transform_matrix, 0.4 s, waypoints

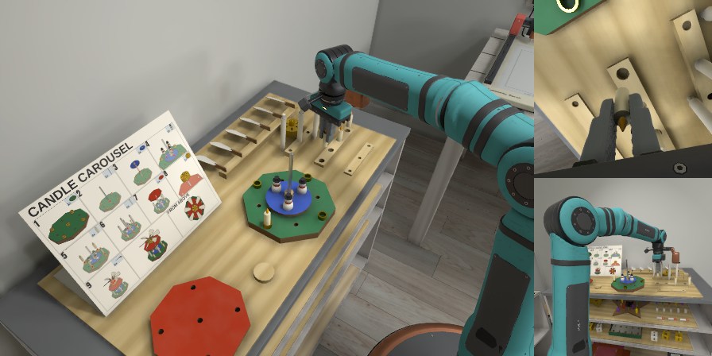R 608 -365 111, 0 -1 -100, 94 -34 0, 14. Base. Camera 323 521 834, 34 -63 -70, -88 -48 0
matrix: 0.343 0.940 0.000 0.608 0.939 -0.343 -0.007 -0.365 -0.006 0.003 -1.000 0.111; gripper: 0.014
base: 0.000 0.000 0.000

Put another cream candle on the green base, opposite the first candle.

matrix: 0.341 0.940 0.000 0.611 0.940 -0.341 0.000 -0.260 0.000 0.000 -1.000 0.099; gripper: 0.000
